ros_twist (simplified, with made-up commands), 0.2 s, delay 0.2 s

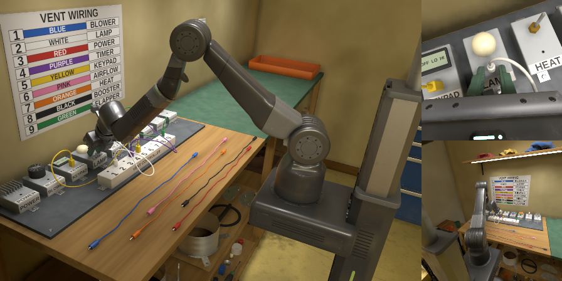R 774 101 67, 56 -16 -81, -27 -96 0, 23. Base. Camera -54 988 695, 35 -83 -43, -90 -42 7

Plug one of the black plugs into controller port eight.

twist: {linear: {x: -0.076, y: 0.024, z: 0.112}, angular: {x: 0.00, y: 0.00, z: 0.00}}
gripper: {position: 0.023}
cmd_vel: {linear: {x: 0.000, y: 0.000}, angular: {z: 0.00}}
